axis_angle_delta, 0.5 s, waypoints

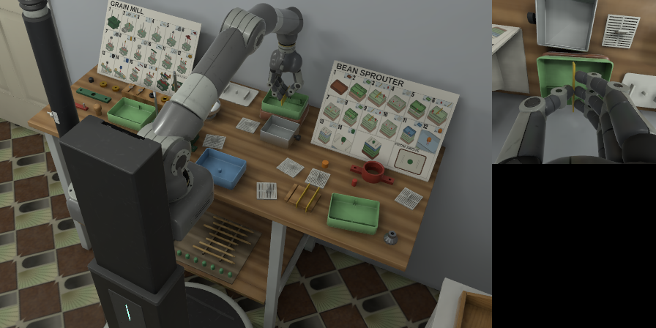R 775 -11 113, 0 -5 -100, -11 99 -5, 0, tips 0 -12 176, 30 9 178, 0 10 178, -30 11 178. Base. Camera -669 -621 1282, 63 33 -70, 48 -87 2

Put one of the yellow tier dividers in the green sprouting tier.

position: 0.0 0.0 -1.4; rotation: -0.04 -0.43 -0.90 1.7; thumb: 0.0 0.8 -0.3; index: 0.0 -0.3 -0.1; middle: 0.0 -0.4 -0.2; ring: 0.0 -0.4 -0.1
base: 0.0 0.0 0.0
